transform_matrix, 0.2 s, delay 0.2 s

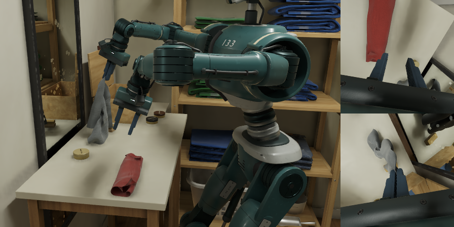R 459 -368 254, 35 -15 -92, 75 -55 37, 2. L 429 -10 161, 32 -12 -94, 91 -23 34, 38. Base. Camera 527 1046 542, -22 -93 -30, -97 22 2
right matrix: 0.560 0.751 0.351 0.459 0.825 -0.546 -0.147 -0.368 0.081 0.372 -0.925 0.254; gripper: 0.002
left matrix: 0.255 0.913 0.319 0.429 0.966 -0.230 -0.116 -0.010 -0.033 0.338 -0.941 0.161; gripper: 0.038
base: 0.000 0.000 0.000

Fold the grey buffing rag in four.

right matrix: 0.427 0.805 0.411 0.425 0.904 -0.393 -0.170 -0.358 0.024 0.444 -0.896 0.298; gripper: 0.000
